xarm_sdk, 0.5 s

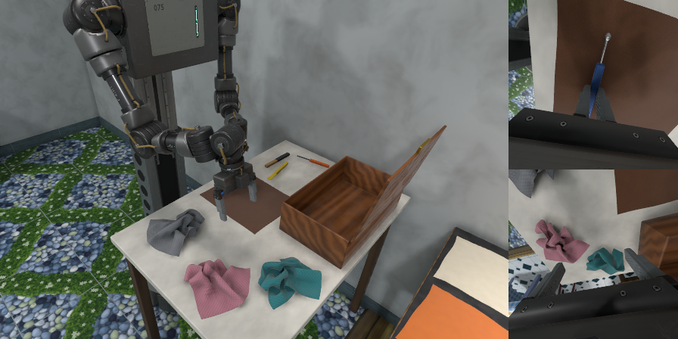R 589 -159 194, 21 0 -98, 0 100 0, 110. L 349 49 25, 1 0 -100, 100 1 1, 12. Base. Camera 1098 -664 822, -55 61 -57, 72 69 4
right.set_servo_cartesian([589.4, -159.5, 194.0, -179.8, 12.2, -179.9])
right.set_gripper_position(850)
left.set_servo_cartesian([348.8, 49.4, 25.4, 179.7, 0.1, 90.5])
left.set_gripper_position(92)
base.move(0.0, 0.0, 0.0)

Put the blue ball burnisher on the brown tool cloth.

right.set_servo_cartesian([589.4, -159.4, 194.0, -179.8, 12.2, -179.9])
left.set_servo_cartesian([348.9, 49.1, 16.8, 179.6, 0.1, 90.4])
left.set_gripper_position(0)
